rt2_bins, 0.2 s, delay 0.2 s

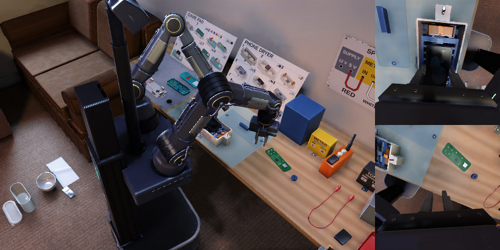R 423 -289 961, 0 0 -100, 66 -75 -1, 23. L 368 16 849, 0 0 -100, -98 -20 0, 57. Base. Camera -296 -962 2010, 34 62 -71, 88 -48 0

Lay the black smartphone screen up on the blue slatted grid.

0 128 128 128 128 128 128 202 127 128 124 128 128 128 145 128 128 128
